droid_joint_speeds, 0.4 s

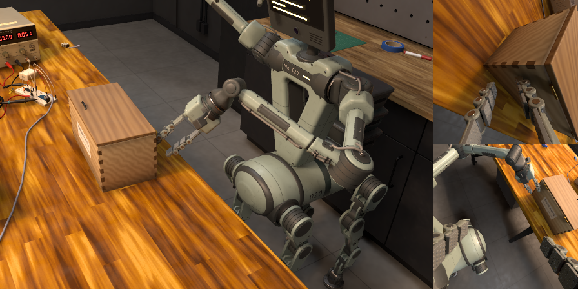R joints 138 52 -60 110 -48 97 29, 307 -103 371, 40 50 -77, 81 -58 4, 116. L joints 83 45 -63 108 -110 73 118, 652 97 86, 61 -36 -71, 60 -38 70, 35. Torso joints 294. Camera 1111 1020 752, -47 -70 -54, -85 53 5

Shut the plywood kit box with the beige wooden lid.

[-0.01, 0.01, 0.00, 0.01, 0.00, -0.01, 0.00, 0.00, 0.02, 0.00, -0.04, -0.02, 0.01, -0.03, 0.00, 0.69, 0.004]
